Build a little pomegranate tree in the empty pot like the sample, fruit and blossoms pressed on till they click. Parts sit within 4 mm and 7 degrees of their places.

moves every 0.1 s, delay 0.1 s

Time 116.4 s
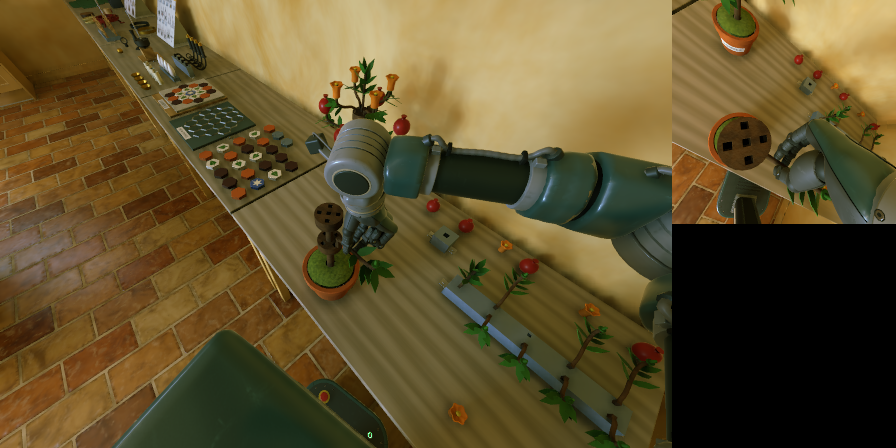C552 R509600315468591473572542556004t515537624i523556625m506555625r490543556l478542550e581540281

hold
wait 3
R499500500
hold
R498501500
hold
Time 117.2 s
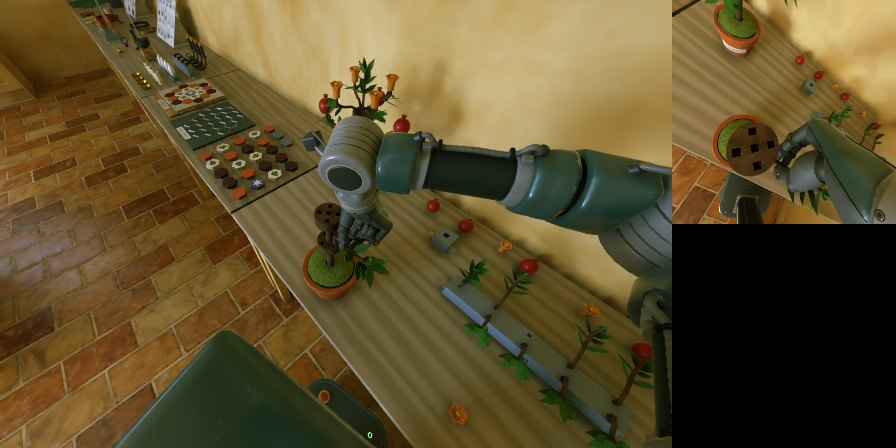C552 R507600317467591473572542555004t515537624i523556625m506555625r490543556l478542550e580540282

R499503499
R499504499
R499505499
R499504499t502513496
hold
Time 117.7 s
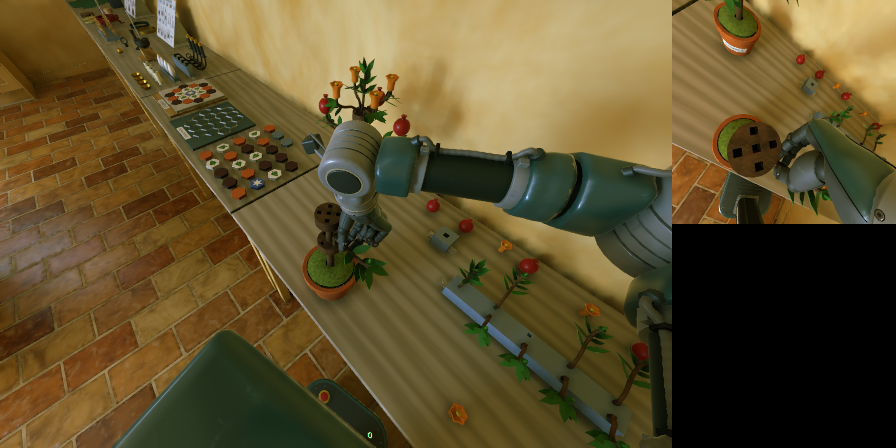C552 R507601317467591474572542555004t515537624i523556625m506555625r490543556l478542550e580541283

hold
hold
R499503499
R499505500
R499507500
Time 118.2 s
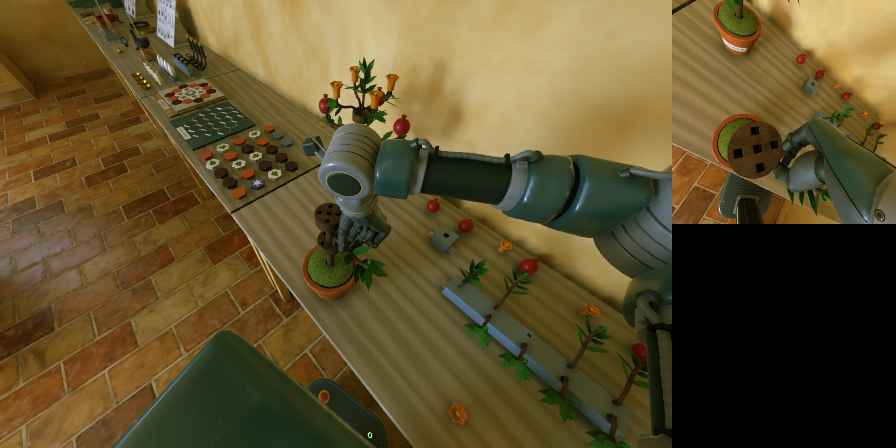C552 R507602317467591474572542555004t515537624i523556625m506555625r490543556l478542550e580542283

R499507500
R499507499
R499505499
hold
hold
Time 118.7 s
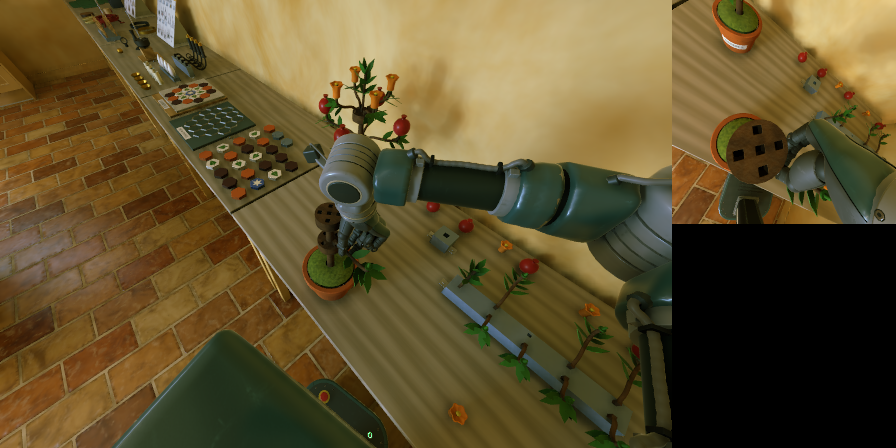C552 R507606317467591473572542555004t515537624i523556625m506555625r490543556l478542550e580544283

hold
Rt501507498i500497499m500496498
Rt500501500i500499500m500499500
Rt500499500i500501500m500501500
Rt500499500i500502500m500502500
Rt500498500i500503500m500502500
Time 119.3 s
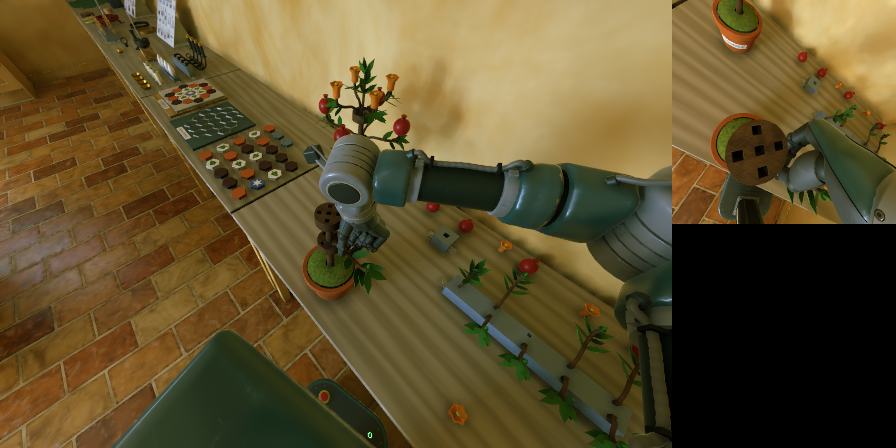C552 R507606317467591473572542555006t515535625i524556626m507556626r490543556l478542550e580544283

Rt500497500i500503500m500503500
Rt500493500i500507500m500508500r500499504l500498503
Rt500495500r500499503l500499503
Rr500498507l501498506
Rr500499504l501499503
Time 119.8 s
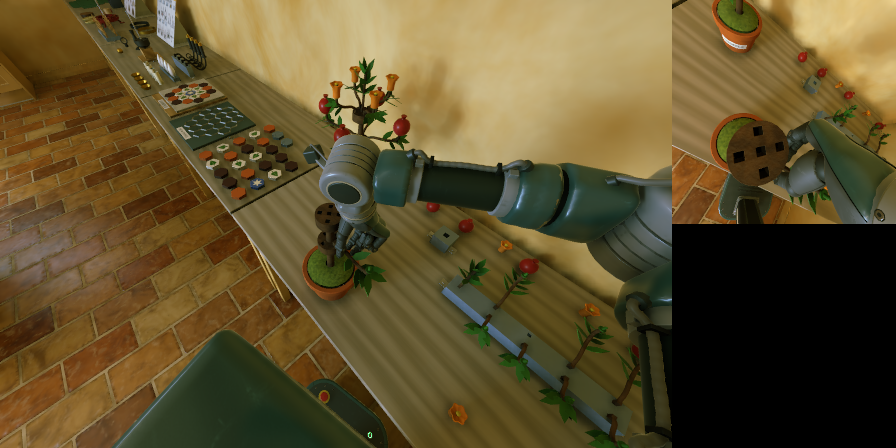C552 R507606317467591473572542555019t515529625i524563625m507563625r490542558l478541553e580544283

Rl501498503
Rr500500502l501499503
R503495500
R511486500r500500502
R526483505500498500500r500500502l500500501
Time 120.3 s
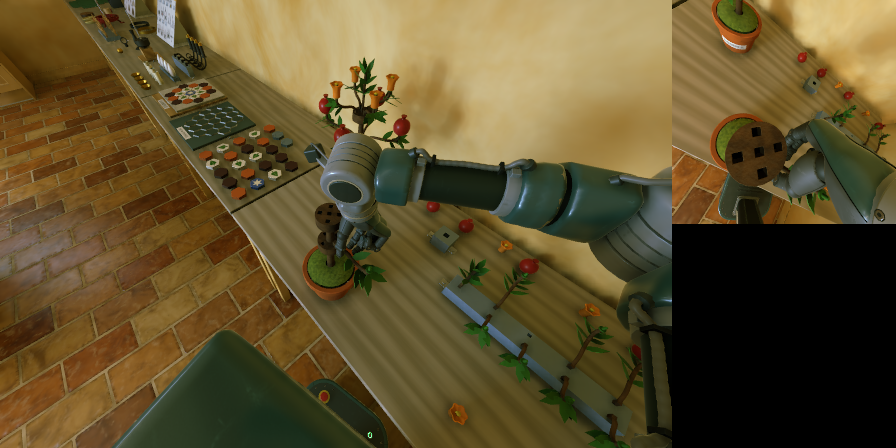C552 R508605317467591473572542555022t515529625i524565625m507565625r490541564l479538558e580544283

R541488513500493500500
R550497521500486501500
R551503524501480501500l500501501e527504478
R549506524501477500500e524505479
R548507522501475500500e521505480
